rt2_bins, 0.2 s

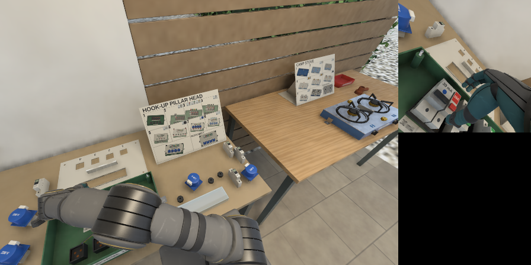R 442 399 102, -1 -2 -100, 100 -1 -1, 59, tips 13 3 105, 18 74 106, 3 75 105. Base. Camera 13 125 731, 65 -30 -70, -43 -90 0

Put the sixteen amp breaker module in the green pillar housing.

0 129 122 142 131 127 123 47 128 125 128 128 132 128 128 131 128 128 128 128
